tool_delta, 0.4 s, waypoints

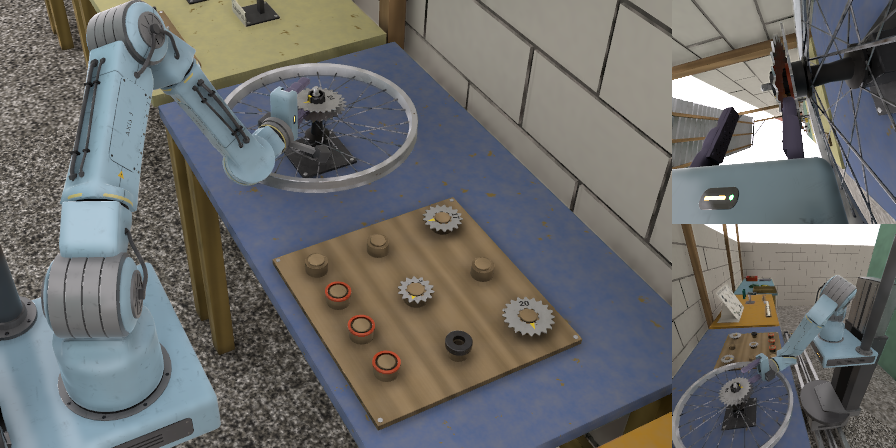R -70 1009 1431, 48 6 88, -3 100 -5, 55. Base. Camera 1949, 0 67 74, 100 1 0

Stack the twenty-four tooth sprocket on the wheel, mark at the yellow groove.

R501497486499500501500 B500500500
